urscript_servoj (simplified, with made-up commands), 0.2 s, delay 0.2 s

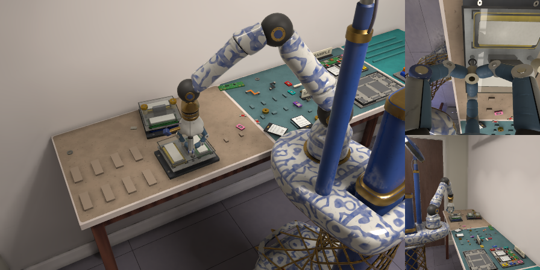R joints -37 33 20 100 -14 49 100, 351 374 91, 0 1 -100, 79 -61 0, 15, tips 0 -17 132, 14 7 132, -13 7 132. Torso joints 550. Base. Camera -561 919 1046, 64 -42 -64, -57 -82 -4
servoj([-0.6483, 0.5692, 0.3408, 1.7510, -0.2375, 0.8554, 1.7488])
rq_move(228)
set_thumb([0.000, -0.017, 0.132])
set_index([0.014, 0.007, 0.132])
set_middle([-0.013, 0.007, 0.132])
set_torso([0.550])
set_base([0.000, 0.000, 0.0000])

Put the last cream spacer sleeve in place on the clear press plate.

servoj([-0.6653, 0.6225, 0.3178, 1.7700, -0.2587, 0.7812, 1.7648])
rq_move(255)
set_thumb([0.000, -0.015, 0.131])
set_index([0.010, 0.004, 0.130])
set_middle([-0.009, 0.005, 0.130])
set_base([0.000, 0.000, 0.0001])
